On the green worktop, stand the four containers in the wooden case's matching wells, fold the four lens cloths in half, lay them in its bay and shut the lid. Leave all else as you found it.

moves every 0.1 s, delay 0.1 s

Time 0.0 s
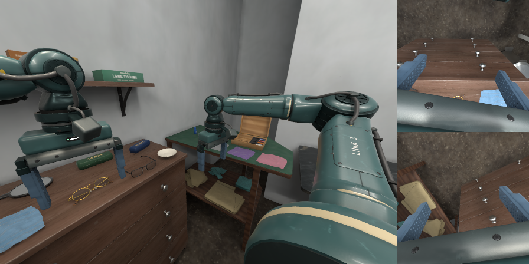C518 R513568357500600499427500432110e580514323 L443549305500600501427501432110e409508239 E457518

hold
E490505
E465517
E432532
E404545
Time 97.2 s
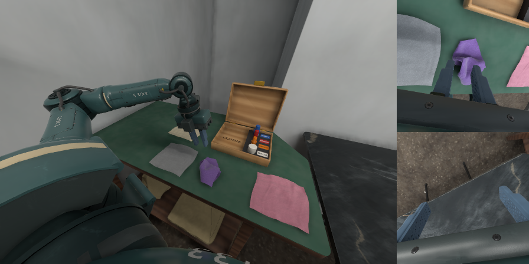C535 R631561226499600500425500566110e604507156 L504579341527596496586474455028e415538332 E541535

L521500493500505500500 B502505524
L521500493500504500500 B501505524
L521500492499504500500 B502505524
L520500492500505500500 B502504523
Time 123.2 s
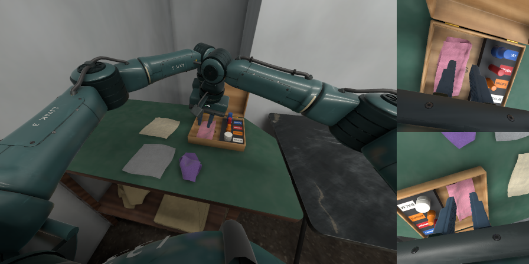C539 R504572347490596527404484521023e573533295 L513570383516596525597490479023e447526321 E513539

R496501494499493499503 L486503496499493501503
R492501489499489499500 L477502492499488501500
R488500486499485498500 L469501487498485501500
R487500485498483498500e497497500 L465500485498484501500
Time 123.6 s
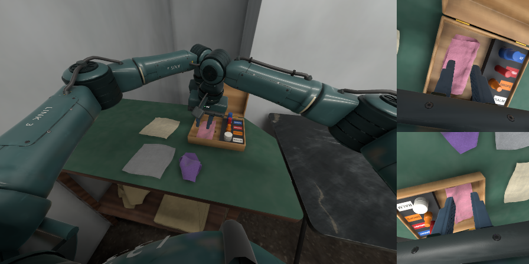C539 R502572344488596525402485511026e573533295 L507571381512596525599490489026e441526321 E513539

R487501485498483498500 L465500484498483501500
R487501487499483498500 L467500483497483501500
R487501487499483498500 L467501482497483501500
R487501488499483499500 L467501482497484501500
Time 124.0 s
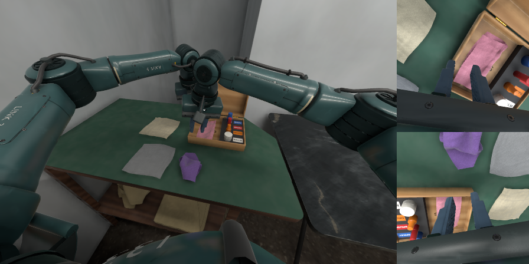C539 R496572338486597520402488486026e571533295 L492571374505597524599491514026e427524319 E513539

R486501488499483499500 L467500482497484501500
R486501489500483498500 L467500481497483501500
R486500490500484498500 L467501481497483501500
R486500490500483498500 L467501480497483501500
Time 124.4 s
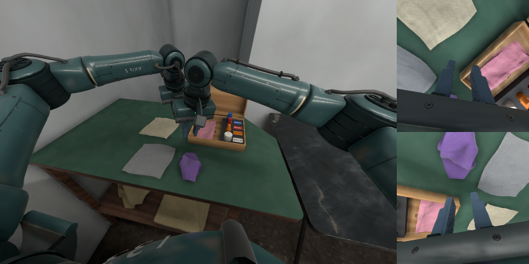C539 R490572333483597515408490462026e568533296 L478571366499598521592493538026e415524315 E513539

R486501491500483498500 L469501479497484500500e475498486
R485501492500483498500 L470501479497484500500
R485501492500483498503 L470501479497483500503
R485503493500483498500 L471503479497483499500
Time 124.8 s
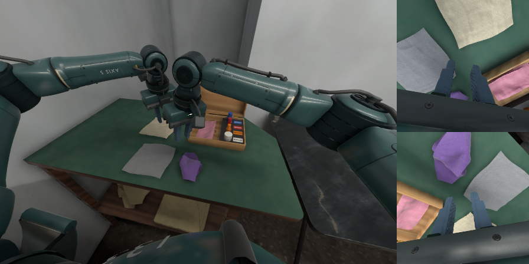C539 R484572329483598511421493440026e562534297 L464572357494598516580495560026e404523309 E513539

R486506495500484498500 L473505480498483499500
R488510498500484498500 L475509481497483500500
R489512500501483498500e489501500 L478512482497483500500
R489514502501483498500 L481514483498484499500
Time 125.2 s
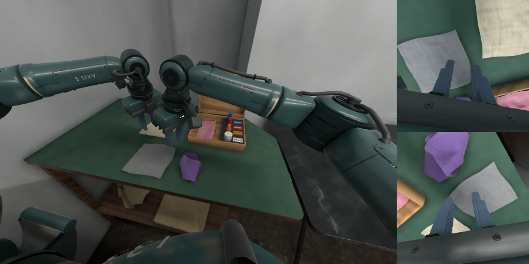C539 R478575327484598506438495422029e556535297 L452574349492599511562497578029e394526302 E513539

R489515502501483498500 L482515484498484499500
R489517502501483498500 L482516484498483499500
R489516503501484498500 L483515484498483498500
R490513502501486499500 L486513486498486498500
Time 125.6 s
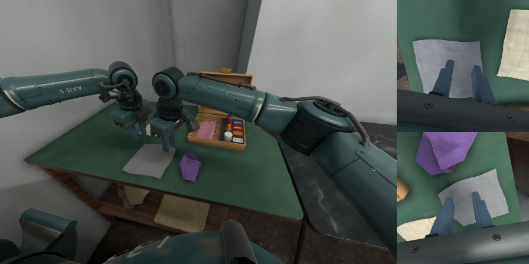C539 R473582328486599504460498408029e550537297 L444581341491599505540499592029e387530296 E513539

R491511502501488499500 L489511489498489499500
R494508502501492500500 L493508492499492500500
R496505501501495500500 L495505495499495500500
hold
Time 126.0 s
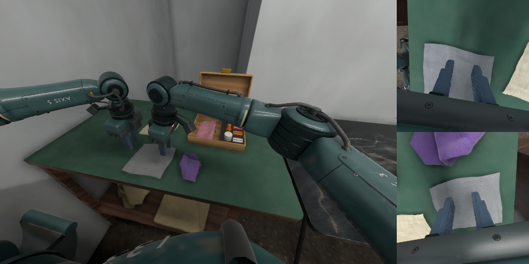C539 R470586329486599502477499403029e546539297 L439586337493600502523500597029e382532291 E513539

L499501499500499500500
R500500500 L500500500
hold
hold
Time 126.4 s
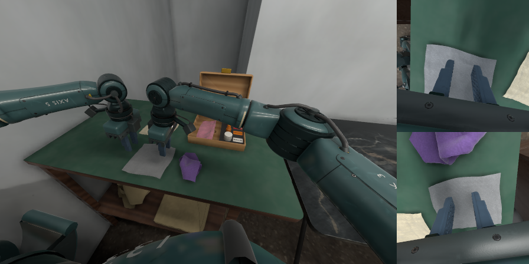C539 R469587329486599503479500402029e545540297 L438586336493600501521500598029e382533291 E513539

hold
R500504500 L500504500
R500510500 L500510500
R499517500 L500517500500500499500
R499521500 L501521500
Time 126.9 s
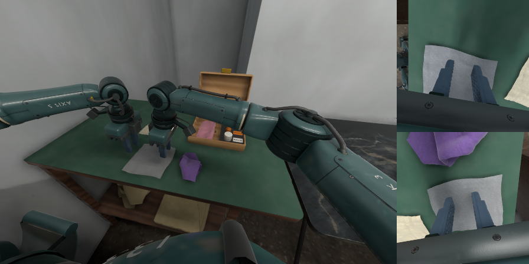C539 R469590329486599503479500402029e545541297 L438589336493600501521500598029e382533291 E513539

R499521499 L501521500
R499518500 L501517500
R499512500 L501511500
R500507500 L500507500e501499501
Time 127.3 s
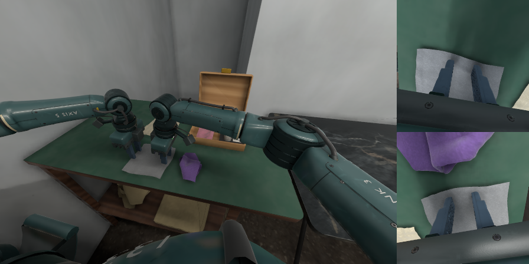C539 R469598328486599503479500402029e545546296 L439597336493600501521500598029e382536291 E513539

R500503500 L500504500e500498500
Le499498499
hold
hold
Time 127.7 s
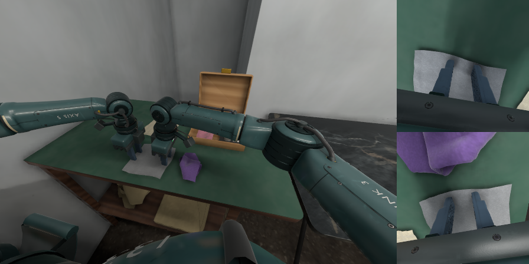C539 R469600329486599503479500402029e545547296 L439599336493600502521500598029e382536291 E513539

hold
R500501500 L500501500
R500502500 L500502500
R500503500 L500503500
R500503500 L500503500
R500503500 L500503500
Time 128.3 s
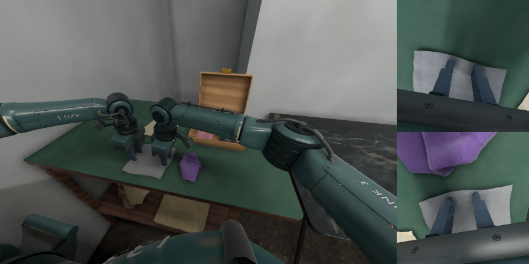C539 R469600329486599503479500402029e545547296 L439599336493600502521500598029e382536291 E513539

R499503500 L500503500
R499503500 L499503500
R499503500500500500497 L499503500500500500497
hold
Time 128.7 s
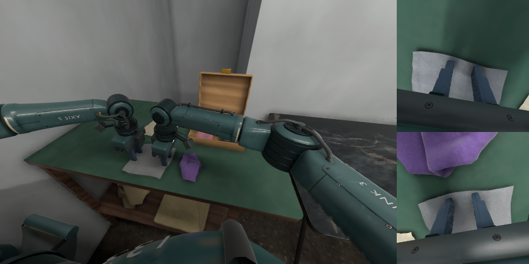C539 R468601329486599503479500402029e545548296 L439600336494600502521499598029e382536291 E513539

L499503500499500500500
hold
R500503500500500500496 L499503500499500500496
hold
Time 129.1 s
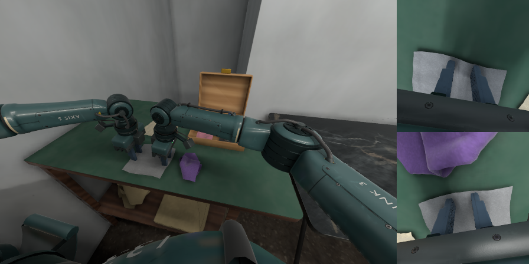C539 R468601329486599503479500402026e544548296 L439600337494600502521500598026e382536291 E513539

R500503500500500500497 L499504499499500501497
hold
R500503501500500500497 L499503499499500500497
hold
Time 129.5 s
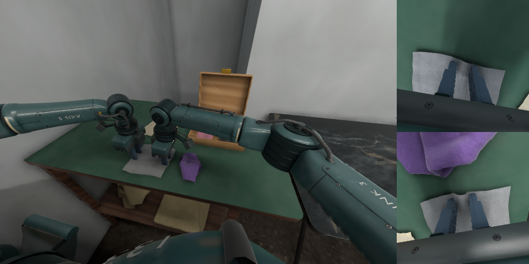C539 R468601328486599503479500402020e545548296 L439600337494600502521499598020e382536292 E513539

R500503501500500500495 L499503499499500500495
hold
R500503500500500500496 L499504499499500501496
hold
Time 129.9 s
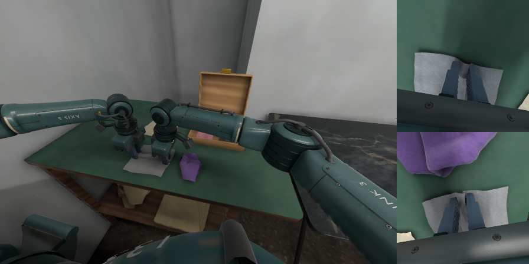C539 R468601329486599503479500402013e545548296 L439600337494600502522499598013e382536291 E513539

R500503501500500500497 L499503499
hold
L499504499500500500497
hold
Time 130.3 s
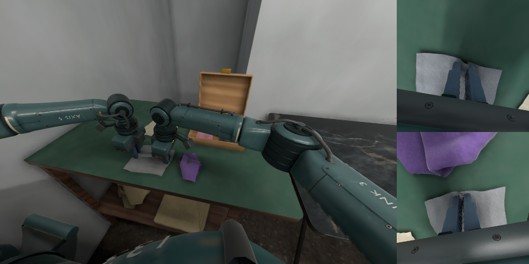C539 R468601329486599503479500402005e545548296 L439600337494600502521500598009e382536292 E513539

R500502500500500500497 L499503499499500500497
R500503500
hold
hold
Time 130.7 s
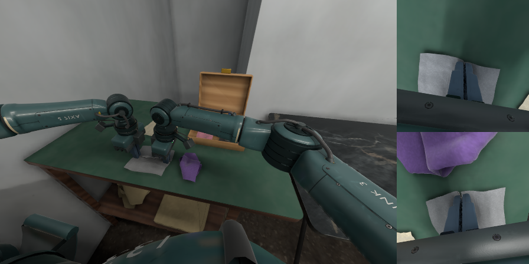C539 R468601329486599503479500402002e545548296 L439600337494600502522500598002e382536291 E513539

hold
R500503500499500500504
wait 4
R500496500500501499500 L500496500499501501500
R501488500500503499500 L500488500499502502500
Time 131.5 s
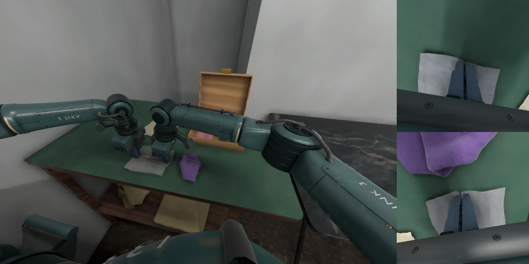C539 R468601329486599503479500402002e545548296 L439600336494600502522500598002e382536291 E513539

R501476500 L501476502
R502468501500501500500 L502468502
R502465501500501500500 L503466503500501500500
R502468501500503500500 L504469504500503500500
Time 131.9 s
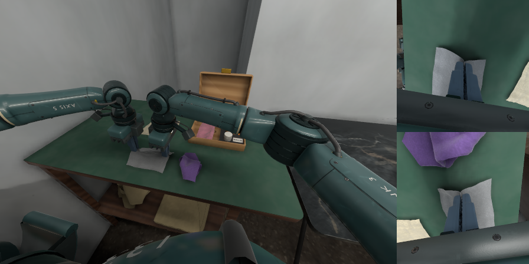C539 R469590329487599503476500403002e545543296 L439589337493600501523500597002e383534292 E513539

R504475502499506501500 L506474508501506501500
R506481502499509501500 L508481511501509502500
R507488504499512502500 L511488516501512502500
R507493504498513502500 L514494518502513502500
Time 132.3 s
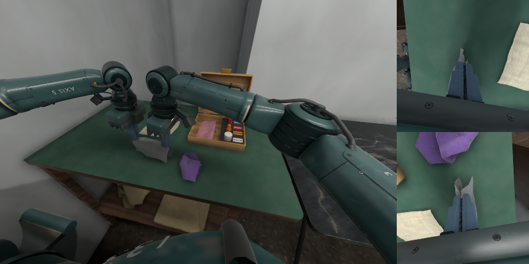C539 R471580330486599504466499406002e546538297 L442579341491600503534500594002e385530294 E513539

R508496504498514503500e511498501 L515496519503514502500
R508496505498515503500e513496500 L515496520503515501500
R508495505499515503500e510497501 L516496520503515501500e515493512
R507495505499516503500 L516496519503515501500e514493511
